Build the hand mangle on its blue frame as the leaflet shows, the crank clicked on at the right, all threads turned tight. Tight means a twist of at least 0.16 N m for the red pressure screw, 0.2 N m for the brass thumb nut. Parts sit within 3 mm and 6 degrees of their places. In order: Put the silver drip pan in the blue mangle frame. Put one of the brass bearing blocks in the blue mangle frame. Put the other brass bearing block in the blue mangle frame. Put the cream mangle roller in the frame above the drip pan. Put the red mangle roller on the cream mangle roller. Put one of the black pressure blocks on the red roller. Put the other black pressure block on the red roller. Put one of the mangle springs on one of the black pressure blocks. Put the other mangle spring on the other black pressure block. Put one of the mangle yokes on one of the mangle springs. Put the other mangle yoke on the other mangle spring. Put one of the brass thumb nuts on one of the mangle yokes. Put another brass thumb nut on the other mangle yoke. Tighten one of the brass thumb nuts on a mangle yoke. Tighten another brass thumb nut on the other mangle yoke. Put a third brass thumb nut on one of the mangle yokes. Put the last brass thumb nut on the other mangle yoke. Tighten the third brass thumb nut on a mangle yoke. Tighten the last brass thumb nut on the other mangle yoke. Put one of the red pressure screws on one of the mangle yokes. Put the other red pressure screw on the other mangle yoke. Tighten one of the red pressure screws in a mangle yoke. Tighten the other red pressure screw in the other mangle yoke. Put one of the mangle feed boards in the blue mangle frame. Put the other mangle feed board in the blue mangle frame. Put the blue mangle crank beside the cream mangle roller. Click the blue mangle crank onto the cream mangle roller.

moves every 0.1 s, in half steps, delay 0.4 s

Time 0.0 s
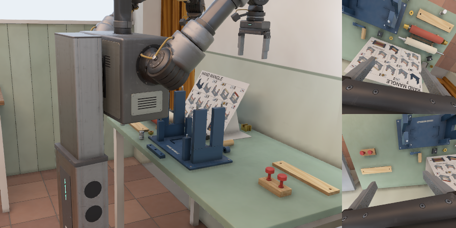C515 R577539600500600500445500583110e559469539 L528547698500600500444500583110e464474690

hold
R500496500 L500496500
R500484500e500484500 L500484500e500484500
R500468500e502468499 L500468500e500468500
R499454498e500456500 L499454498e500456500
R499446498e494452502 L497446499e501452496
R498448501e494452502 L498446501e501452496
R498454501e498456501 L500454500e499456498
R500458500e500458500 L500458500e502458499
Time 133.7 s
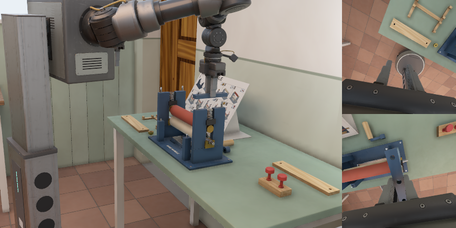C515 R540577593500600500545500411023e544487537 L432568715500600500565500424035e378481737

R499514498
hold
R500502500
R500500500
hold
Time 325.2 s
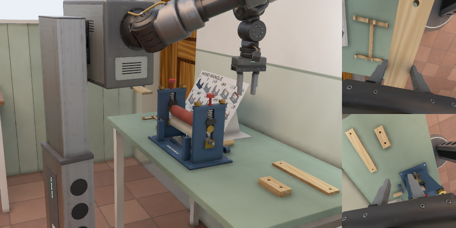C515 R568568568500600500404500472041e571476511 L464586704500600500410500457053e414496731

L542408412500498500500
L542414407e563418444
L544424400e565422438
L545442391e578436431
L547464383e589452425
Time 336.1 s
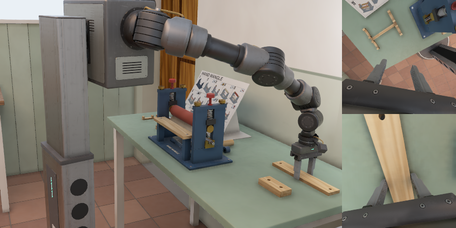C515 R625644564500600499411500455053e577540542 L472568703500600500471500404058e419482727

hold
R495488504500496500500
R484470510500486500500
R468440517502470499500
R450418526501454502500
R435404533501442502500
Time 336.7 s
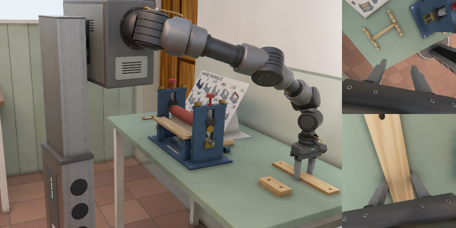C515 R625643565500600499411499454053e578539542 L472568703500600500471500404058e419482727

R426400538500436500500e510410467
R425400540500432500500
R425402540499430503500
R424402539499430503500
R424402539499430503500
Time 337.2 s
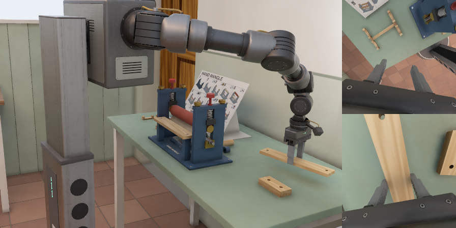C515 R614625571501600500434500425053e582519530 L472568703500600500471500404058e419482727

R423402541499430503500e492426513
R423402541500430500500e488424521
R423400541500428500500
R423402541498430501500
R421402542499428503500
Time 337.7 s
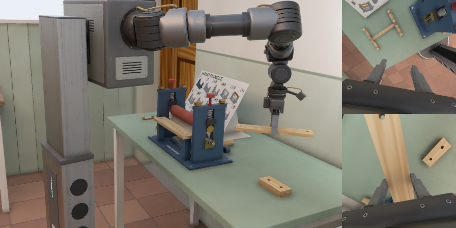C515 R592597582500600500497500400053e581500529 L472568703499600500471500404058e419482727

R419406542499426503500
R414418546500420500500e471432544
R407434551500412500500e468436555
R400458553498408501500
R400480553499408503500
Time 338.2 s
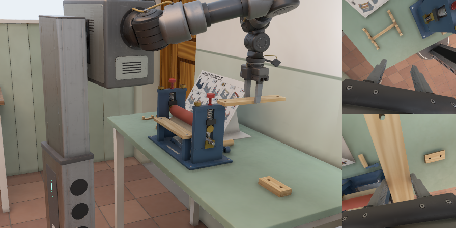C515 R572572593500600500559500419053e576481535 L472568703499600500471500404058e420482727

R399494556501408502500
R404498552501410502500
R411500547500416500500e464482580
R421498542500428500500e463484570
R445498530500450500500e474490547
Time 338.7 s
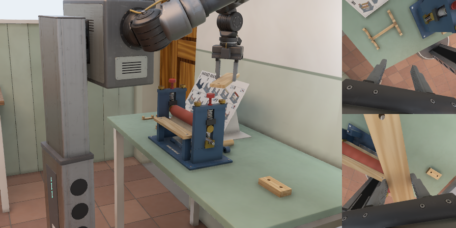C515 R547562607500600500599500488053e568470553 L472568703500600500471500404058e419482727

R467498515501470502500e486496526
R487500505
hold
R502500499500500500500
hold
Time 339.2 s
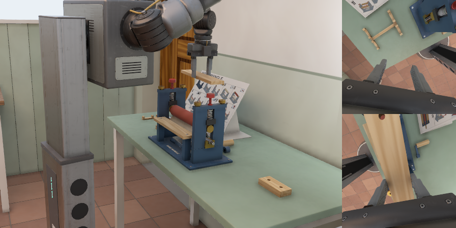C515 R530562616500600500591500542053e561467568 L472568703500600500471500404058e419482727

hold
R506500517
R516502535
R530508562
R537516583
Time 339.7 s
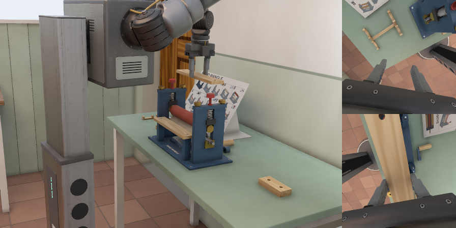C515 R529562616500600500589500545053e561467569 L472568703500600500471500404058e419481727

R537526583
R529540566
R515564539
R506586511
R502600499e512566523
